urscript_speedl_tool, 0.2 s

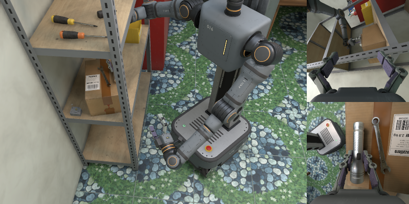R -233 1029 1079, 21 92 -32, -97 17 -15, 28. L -19 1099 771, -39 -18 90, -38 93 3, 106. Camera 1812, -2 78 63, 100 2 0

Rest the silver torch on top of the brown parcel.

speedl(in_tool([-0.006, 0.005, 0.011, 0.01, 0.00, -0.02]), a=5) # right
rq_move(141) # right
speedl(in_tool([0.000, 0.000, 0.000, 0.00, 0.00, 0.00]), a=5) # left
rq_move(0) # left
